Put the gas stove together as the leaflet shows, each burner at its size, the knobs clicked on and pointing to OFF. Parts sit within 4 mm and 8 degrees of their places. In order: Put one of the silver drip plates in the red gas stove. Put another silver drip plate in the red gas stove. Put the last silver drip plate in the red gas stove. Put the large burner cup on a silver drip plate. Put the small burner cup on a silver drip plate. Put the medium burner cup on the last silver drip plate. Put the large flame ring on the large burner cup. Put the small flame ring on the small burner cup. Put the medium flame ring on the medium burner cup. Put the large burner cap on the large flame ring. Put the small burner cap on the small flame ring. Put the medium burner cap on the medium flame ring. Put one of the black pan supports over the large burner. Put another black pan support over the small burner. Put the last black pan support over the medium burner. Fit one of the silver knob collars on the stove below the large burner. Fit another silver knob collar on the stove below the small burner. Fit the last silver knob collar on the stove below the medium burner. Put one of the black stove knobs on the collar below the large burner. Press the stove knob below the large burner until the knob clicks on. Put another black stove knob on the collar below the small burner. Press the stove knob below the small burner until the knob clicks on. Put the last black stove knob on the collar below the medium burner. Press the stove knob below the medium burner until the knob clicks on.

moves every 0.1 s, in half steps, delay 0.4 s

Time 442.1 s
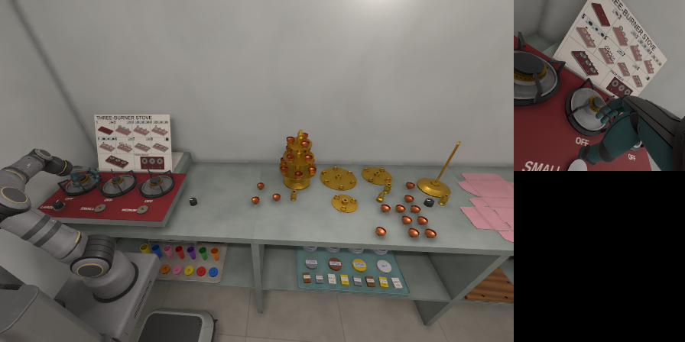C537 R307653443496600496544506590051t513508604i518571605m504571605e332594352

R611500510501462498500
R613496511503462500500
R613498511503460500500
R613498511503460500500
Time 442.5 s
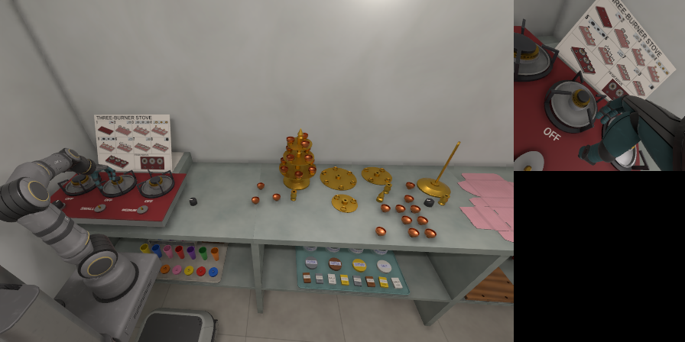C537 R326654445498600495519505598051t513508604i518571605m504571605e350587350

R613498511501460498500
R613498511501460498500
R613498511501460498500
R613500511503460500500
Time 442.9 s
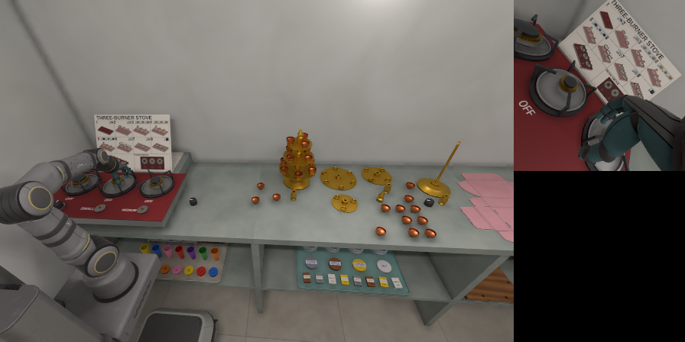C537 R345654447499600496495504600051t513508604i518571605m504571605e355586347

R611500510503460500500
R611500510503460500500
R611502510501458498500
R611506510501460498500
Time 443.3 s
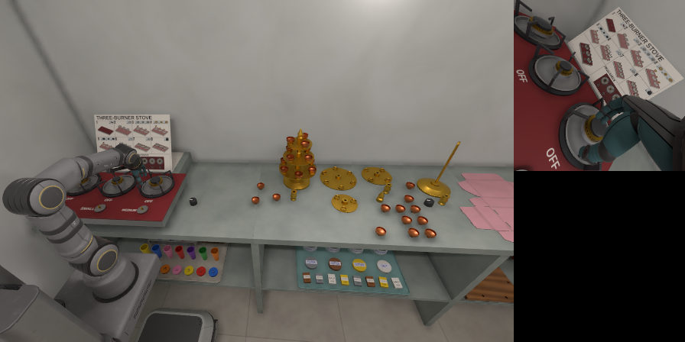C537 R365653449500600497471503596051t513508604i518571605m504571605e361585351

R608516510503460500500
R601528510503460500500
R591546510503462500500
R578562507500466500500
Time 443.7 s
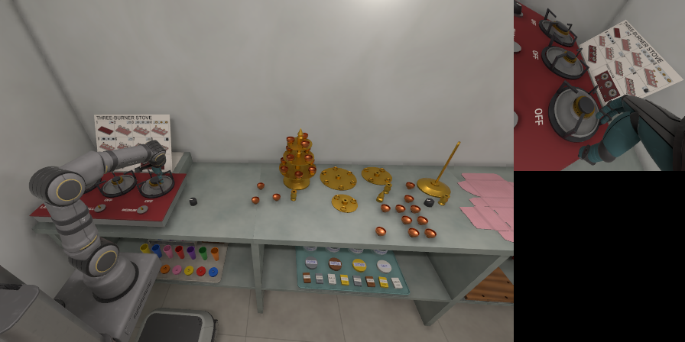C537 R385653450500600498448502586051t513508604i518571605m504571605e368586361

R559580505500470500500e561540552
R543594503500476500500
R526598502502482501500
R512594501502488501500
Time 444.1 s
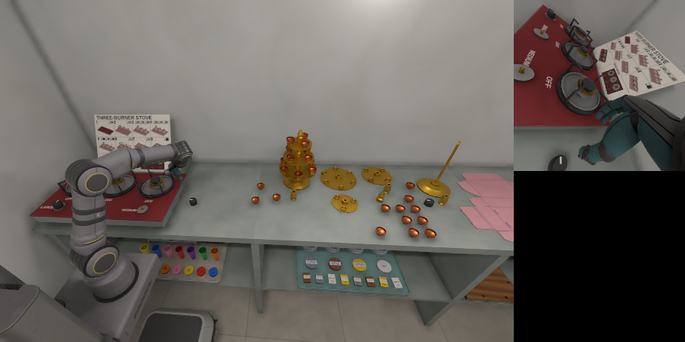C537 R402659452500600499429501571051t513508604i518571605m504571605e378590374

R504574501
R501554498501496498500
R500532500
R500516500
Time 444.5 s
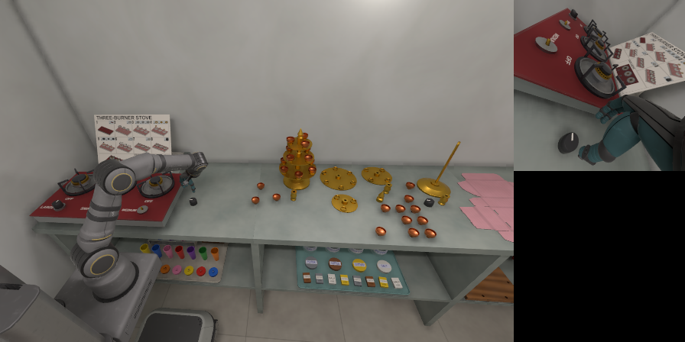C537 R410676453500600500420500560051t513508604i518571605m504571605e388598383

hold
R500502500
hold
hold
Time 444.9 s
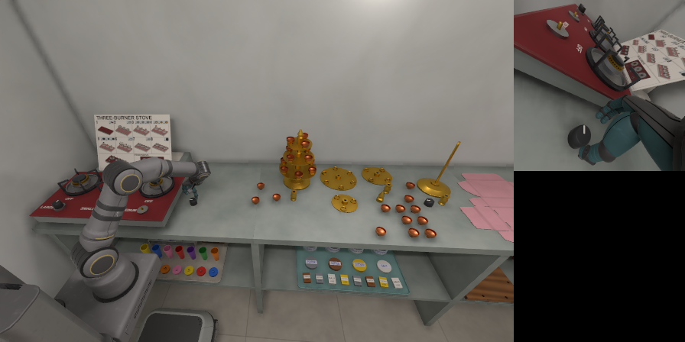C537 R410685453500600500418500557051t513508604i518571605m504571605e391601386

hold
hold
hold
R499500502
R497500500
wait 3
R500510500
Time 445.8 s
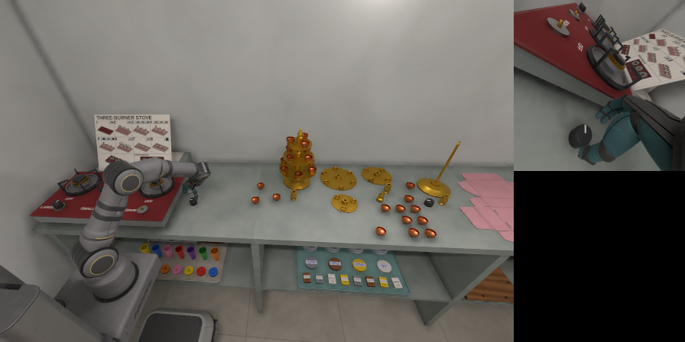C537 R410686453500600500418500558051t513508604i518571605m504571605e391601386

R498524499
R498538499499502502500
R500542500
R500536500
R500526500
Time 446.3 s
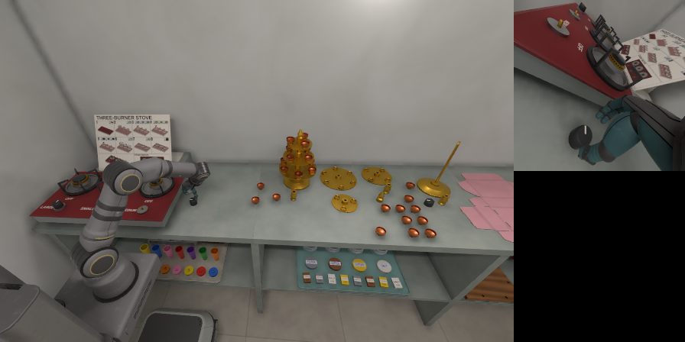C537 R410686453500600500418500557051t513508604i518571605m504571605e391601386

hold
hold
hold
hold
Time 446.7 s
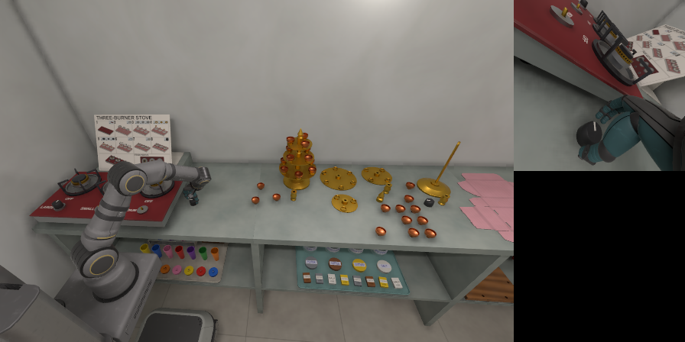C537 R410693452500600500419500558051t513508604i518571605m504571605e393604388

Rt500505500i500495500m500495500
hold
Rt500505500i500495500m500495500
Rt500504500i500495500m500495500
Rt500504500i500495500m500495500
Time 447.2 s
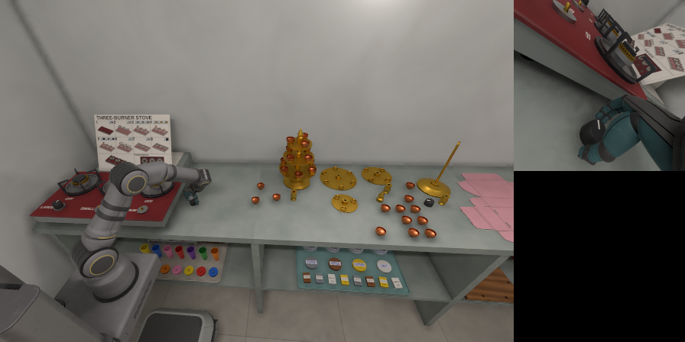C537 R410695452500600500419500558051t513508604i518571605m504571605e393604388

Rt500504500i500495500m500495500
Rt500504500i500495500m500495500
Rt500504500i500495500m500495500
Rt500499500i500501500m500495500
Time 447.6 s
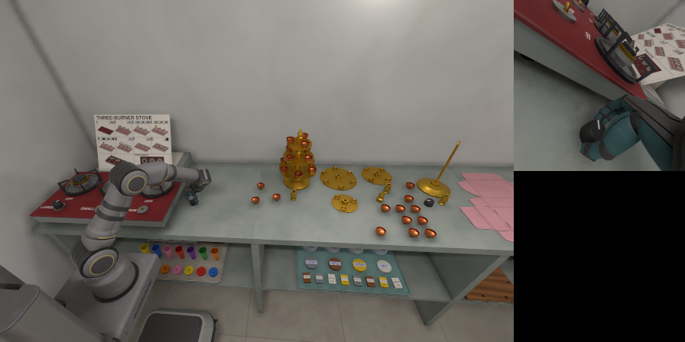C537 R410695452500600500419500558039t513513605i518564605m504565605e393604388

Rt500501500i500499500m500499500
Rt500509498i500495499m500499499
Rt501516497i500491498m500497498
Rt501514497e492500507
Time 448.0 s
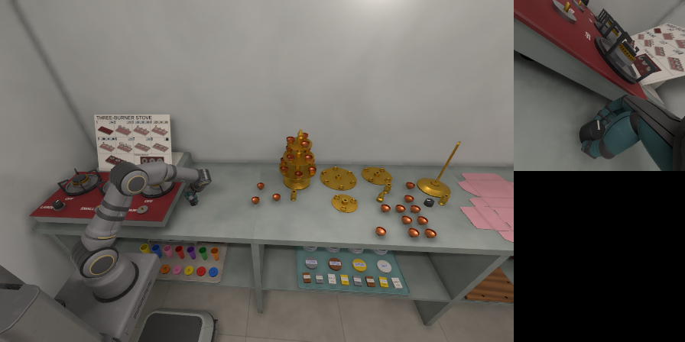C537 R410695452500600500419500558032t513515605i518560605m504559606e393604388

R500500500i500491498m500495499e483502515
R500500500e476502522
Rt501513498e473502522
R500494500
R500484500e481496508
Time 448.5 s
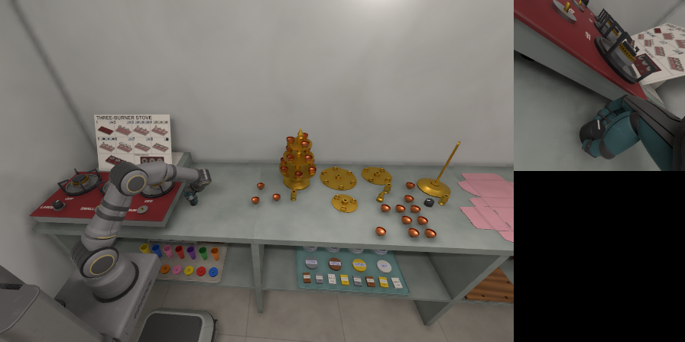C537 R410695452500600500419500558030t513517604i518559605m503559605e393604388

R500462500t501514497i499491498m500495498
R500436500498504499500
R500412500498512499500t501515497
R497394500500522500500i499490498
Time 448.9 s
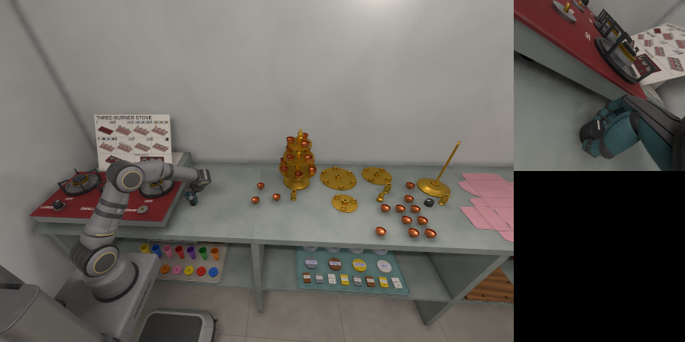C537 R410694452500600500419500558029t513517605i518559605m503559605e389605392

R491390498500530500500
R481396495500536500500t501516496
R468408493500540500500t501518495i500489497m501494498
R455420490500540500500
